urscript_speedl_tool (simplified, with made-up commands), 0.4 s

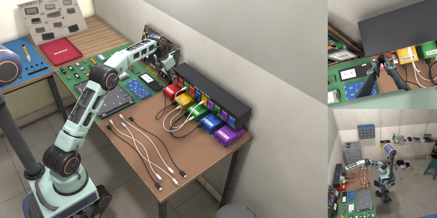R 36 952 1248, 28 94 21, 60 0 -80, 16. Base. Camera 1082, -1 69 72, 100 1 0

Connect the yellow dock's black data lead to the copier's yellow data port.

speedl(in_tool([0.004, 0.002, 0.000, 0.01, 0.01, 0.00]), a=5)
rq_move(205)
set_base([-0.001, 0.000, 0.000])
